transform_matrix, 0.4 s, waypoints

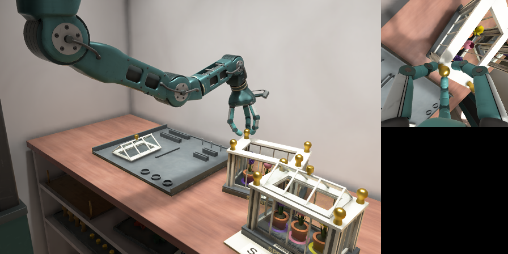R 686 -96 184, -11 -34 -93, -92 -33 22, 33, tips 0 -24 152, 22 13 153, -21 12 152. Base. Camera -224 -667 573, 69 64 -34, 69 -73 2
matrix: 0.383 -0.918 -0.105 0.686 -0.881 -0.328 -0.339 -0.096 0.277 0.223 -0.935 0.184; gripper: 0.033; thumb: 0.000 -0.024 0.152; index: 0.022 0.013 0.153; middle: -0.021 0.012 0.152
base: 0.000 0.000 0.000

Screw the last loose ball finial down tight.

matrix: 0.830 -0.546 0.110 0.684 -0.485 -0.806 -0.339 -0.099 0.274 0.228 -0.934 0.184; index: 0.022 0.012 0.152; middle: -0.021 0.012 0.153
